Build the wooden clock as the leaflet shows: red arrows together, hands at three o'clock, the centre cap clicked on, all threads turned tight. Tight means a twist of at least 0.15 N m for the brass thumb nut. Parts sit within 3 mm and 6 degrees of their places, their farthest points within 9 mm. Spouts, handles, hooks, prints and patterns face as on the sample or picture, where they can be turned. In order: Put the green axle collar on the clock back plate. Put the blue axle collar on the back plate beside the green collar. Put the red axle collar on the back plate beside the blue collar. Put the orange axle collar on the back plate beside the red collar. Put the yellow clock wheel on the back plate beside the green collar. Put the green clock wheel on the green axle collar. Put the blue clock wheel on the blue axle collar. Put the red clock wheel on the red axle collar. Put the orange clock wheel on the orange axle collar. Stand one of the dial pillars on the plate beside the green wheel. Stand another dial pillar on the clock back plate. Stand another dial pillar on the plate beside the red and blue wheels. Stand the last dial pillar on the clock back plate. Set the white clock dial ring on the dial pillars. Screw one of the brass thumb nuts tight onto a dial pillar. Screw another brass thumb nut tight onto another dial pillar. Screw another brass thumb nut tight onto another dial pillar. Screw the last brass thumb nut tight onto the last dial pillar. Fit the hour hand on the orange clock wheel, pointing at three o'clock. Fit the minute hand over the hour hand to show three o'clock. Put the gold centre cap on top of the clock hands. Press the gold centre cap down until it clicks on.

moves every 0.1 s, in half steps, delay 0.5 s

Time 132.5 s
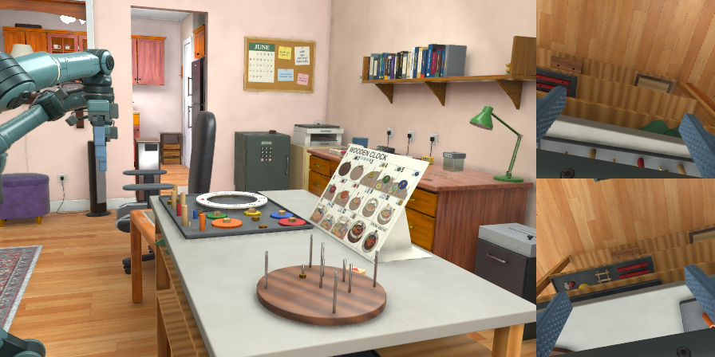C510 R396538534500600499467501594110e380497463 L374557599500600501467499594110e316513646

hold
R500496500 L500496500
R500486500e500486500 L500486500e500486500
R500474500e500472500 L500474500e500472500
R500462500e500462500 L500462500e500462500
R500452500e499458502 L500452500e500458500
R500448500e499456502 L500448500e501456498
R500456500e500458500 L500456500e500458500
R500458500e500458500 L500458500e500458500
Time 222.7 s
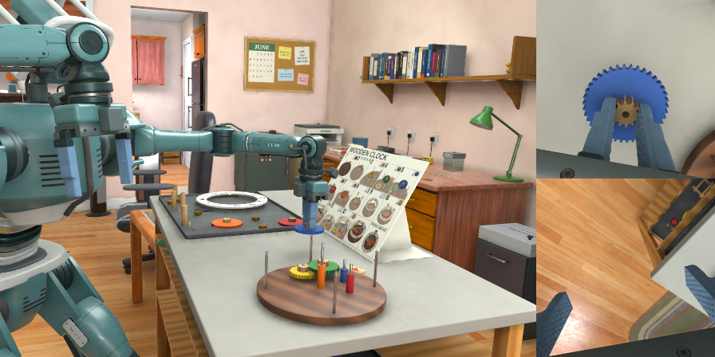C510 R435538428511599495535501594110e371492384 L529587557501600499541499409020e465534599

B518478500
B512485500
B505493500
hold
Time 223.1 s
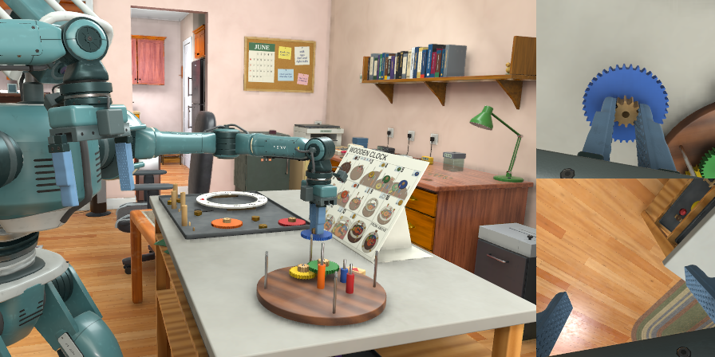C510 R440538414511599495535500594110e375492371 L533587543501600500541499409020e469534586

hold
hold
hold
hold
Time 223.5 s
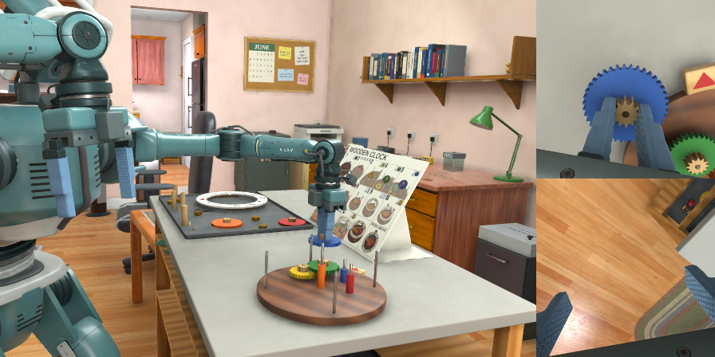C510 R444539403511599496535500594110e379492359 L537587532501600500541500409020e473534574

hold
L522494479
L544488455
L555482434
L554480423
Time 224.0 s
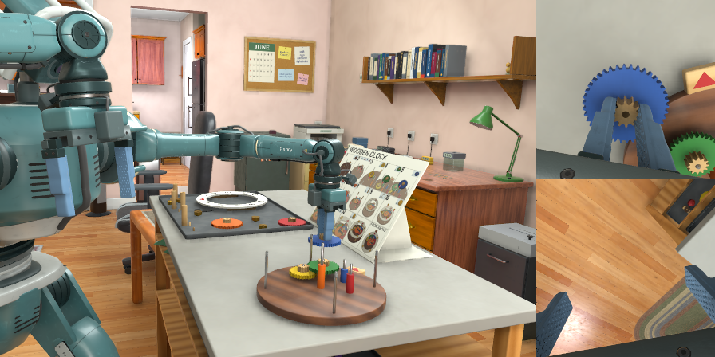C510 R443538404511599495535500594110e379492359 L536587533501600500541499409020e473534574

L537476412
L516476407
L489482409
L470488417
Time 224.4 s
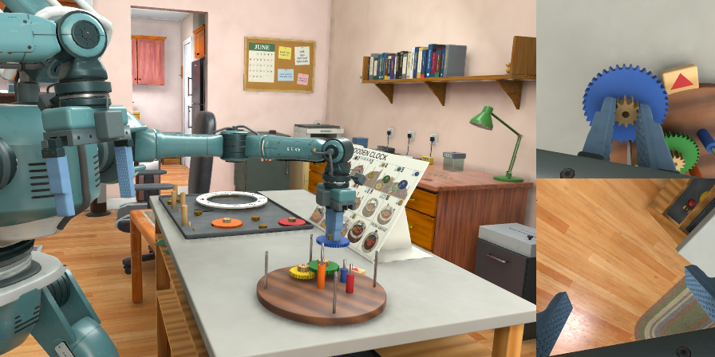C510 R443538404511599495535500594110e379492359 L543585526501600500541499409020e477534567

L471502441
L482512462
L491512482
hold
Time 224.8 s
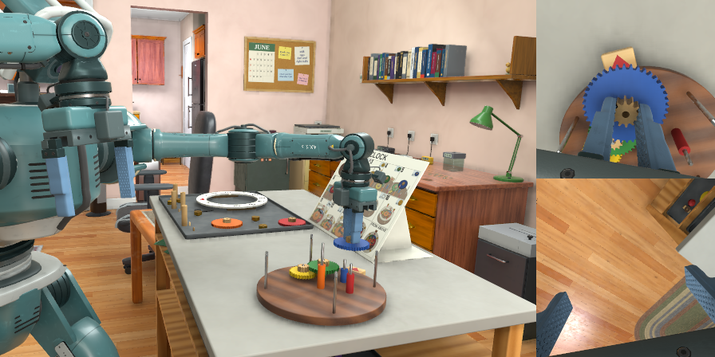C510 R443538404511599495535501594110e379492359 L549580507501600500541500409020e484531547

hold
hold
L502502501
L502506501
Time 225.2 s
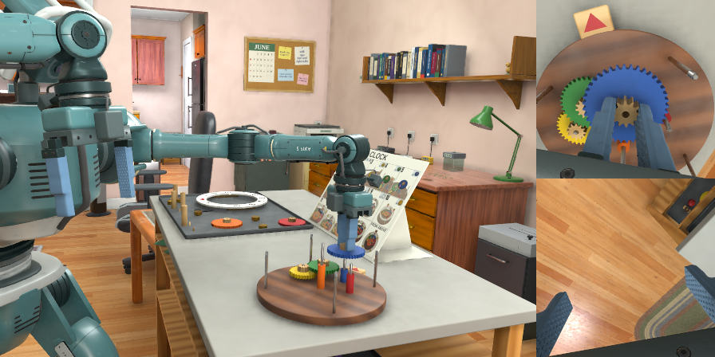C510 R443538404511599495535500594110e379492359 L544581495501600500541499409020e484532543

L499510502
L499510502
L499510502
L500512500
L500512500
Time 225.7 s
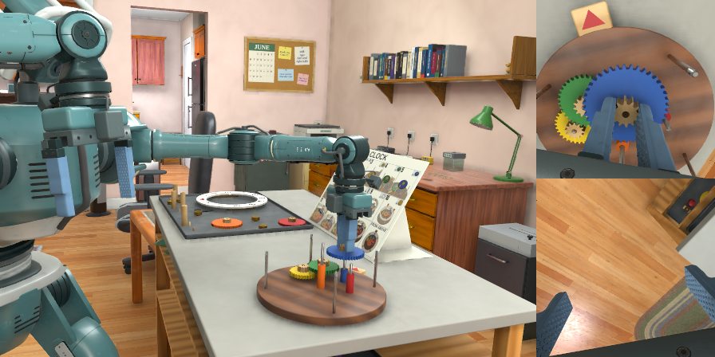C510 R443538404511599495535500594110e379492359 L544581495501600500541499409020e484532543

L500512500
L500510500
L500510500
L500512500
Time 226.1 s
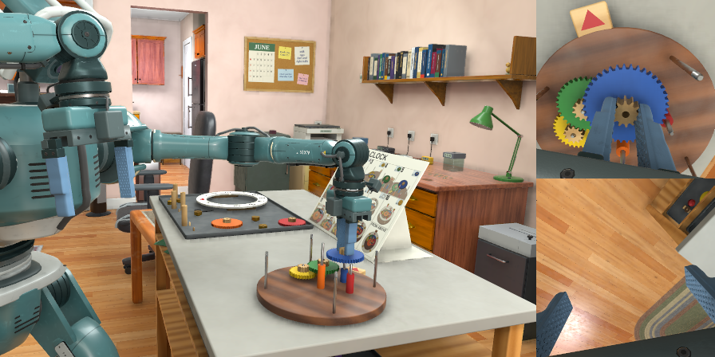C510 R443538404511599495535500594110e379492359 L543583495501600500541499409020e484533543

L500512500
L500512500
L500510500
L500510500
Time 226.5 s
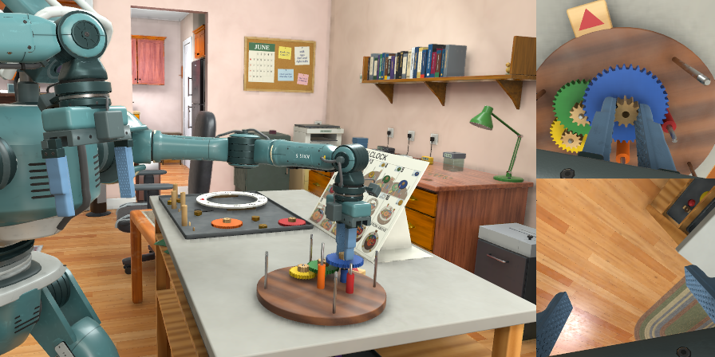C510 R443538404511599495535500594110e379492359 L543586495501600500541499409020e484534543

L500508500
hold
hold
L500502500500500500511
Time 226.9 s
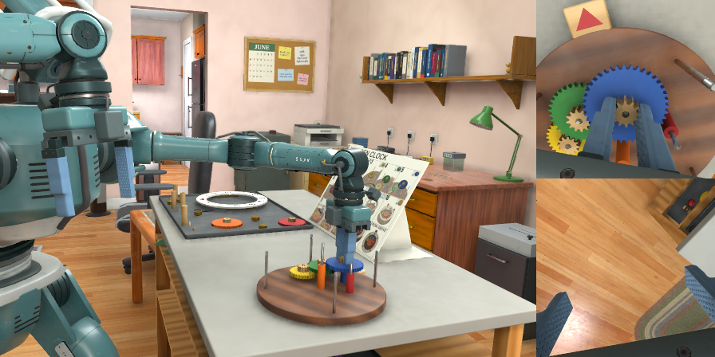C510 R443538404511599495535500594110e379492359 L543588495501600500541499409020e484535543

hold
hold
hold
L500492500
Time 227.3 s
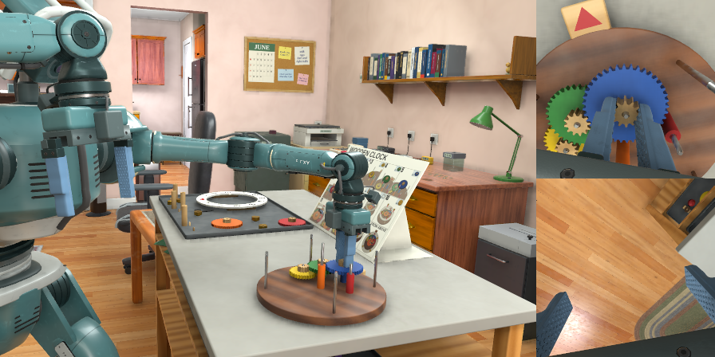C510 R443538404511599495535500594110e379492359 L543590495501600500541499409020e484536543

L500464500
L501440508500500500504
L494448546
L488470582
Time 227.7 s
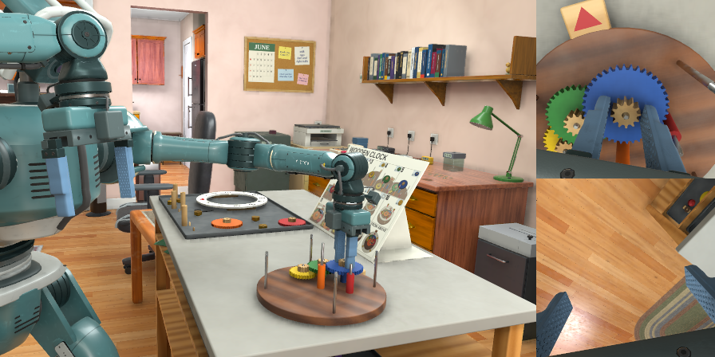C510 R443538404511599495535500594110e379492359 L543590495501600500541499409031e484536543

L484490600499502502500
L483498604
L480504605
L482506606
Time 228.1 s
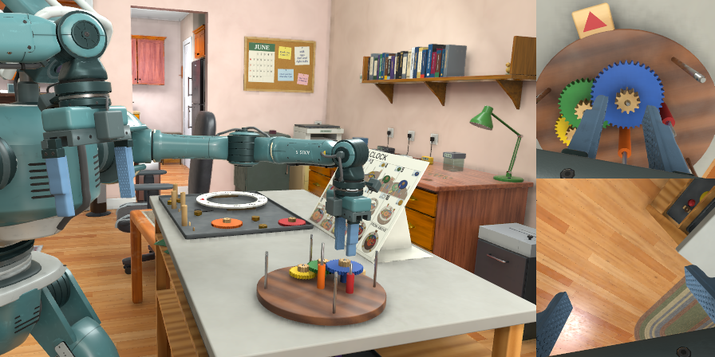C510 R443538404511599495535500594110e379492359 L543581497502600500540499409035e484533544

L483506604
L482506606
L480508605
L482508606500502500500
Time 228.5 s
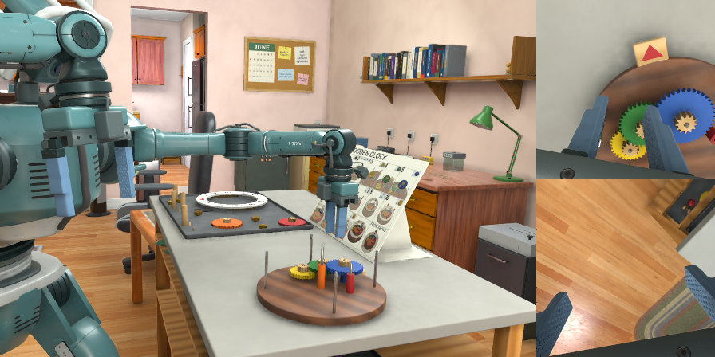C510 R443538404511599496535500594110e379492359 L540579519501600499540499408035e479532561

L483508604
L483510604
L483510604
L481510603
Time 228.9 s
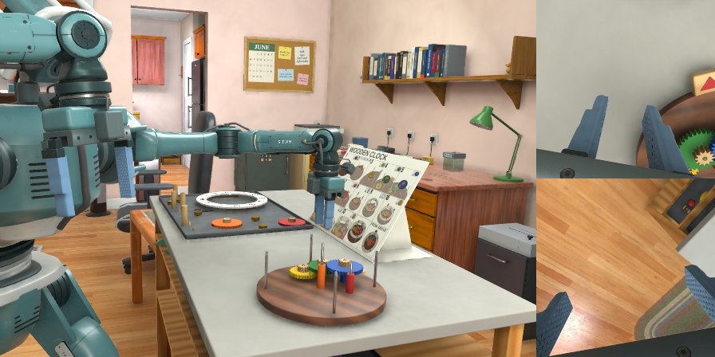C510 R443538404511599496535500594110e379492359 L536581543501600499540499408035e471533577

L481510603
L481510603502502501500
L481510603
L481510603
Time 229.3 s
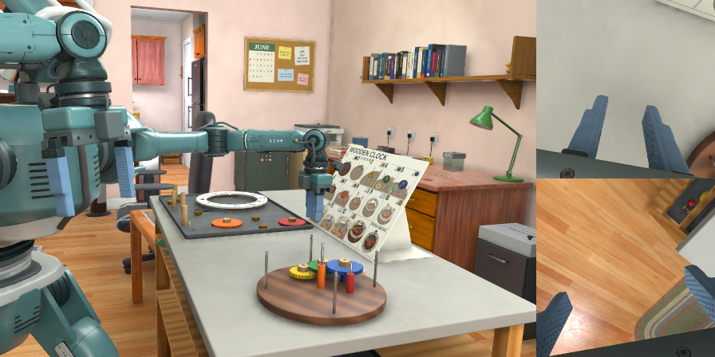C510 R443538404511599495535500594110e379492359 L532583566501600499539499408035e461533588

L482510606
L481512603
L482512599
L482510593
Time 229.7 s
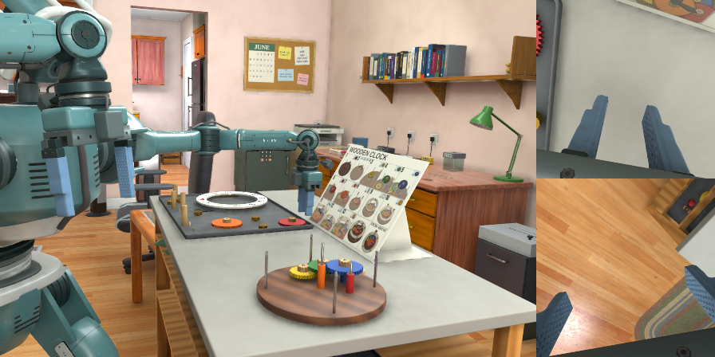C510 R443538404511599495535500594110e379492359 L528585589500600499538499408035e453533594

L488508570501502498500
L492506548
L497502520
L499500504
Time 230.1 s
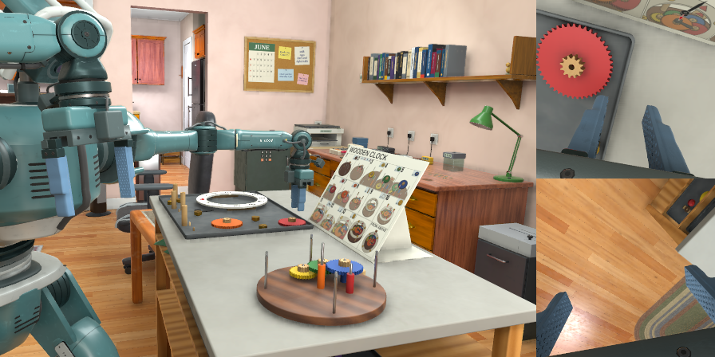C510 R443538404511599495535500594110e379492359 L524588612500600499538499408035e450533596

hold
hold
L502520501
L502540501
